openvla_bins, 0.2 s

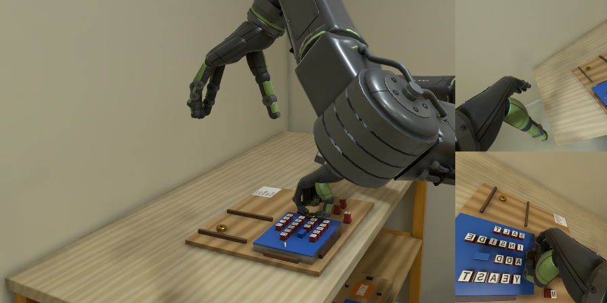R 200 157 1150, -2 99 16, -65 -14 75, 10, tips 17 29 107, 18 63 108, 7 44 69, -10 40 61, -21 40 55. L 16 -65 755, 5 96 27, 91 7 -41, 96, tips 15 12 123, 21 -106 124, 4 -106 125, -13 -107 122, -28 -104 102. Base. Camera 515, -5 -96 -27

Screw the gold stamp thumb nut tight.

128 128 128 128 195 139 0 128 128 128 128 127 128 128 128 127 128 128 128 128 128 127 128 128 128 128 128 128 255 128 128 128 128 128 128 128 128 128 128 128 128 128 128 128 128 128 128
